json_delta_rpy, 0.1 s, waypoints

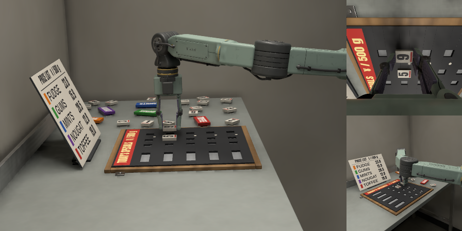R 815 -105 48, 0 0 -100, -100 7 0, 41. Base. Camera 860 1618 485, -3 -97 -23, -100 4 -4

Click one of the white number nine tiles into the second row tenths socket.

{"arm": {"position": {"x": -0.4, "y": -1.0, "z": -20.8}, "rotation": {"roll": 0.3, "pitch": -0.2, "yaw": 0.5}, "grip": 0.27}}
